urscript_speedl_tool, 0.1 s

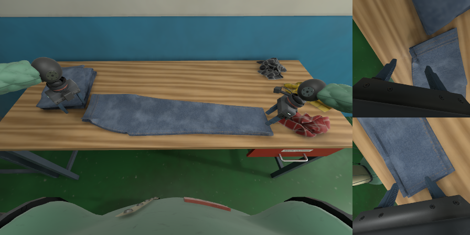R 467 615 435, -33 95 3, 38 10 92, 70. L -493 553 462, -9 100 2, 61 4 79, 75. Base. Head 0 54. Camera 1496, 0 82 58, 100 0 0

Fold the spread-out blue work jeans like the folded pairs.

speedl(in_tool([-0.026, 0.044, 0.016, 0.07, 0.33, -0.62]), a=5) # right
rq_move(100) # right
speedl(in_tool([0.038, -0.007, -0.027, 0.12, 0.15, -0.54]), a=5) # left
rq_move(81) # left
set_base([0.000, 0.000, 0.00])
set_head([0.00, 0.00])
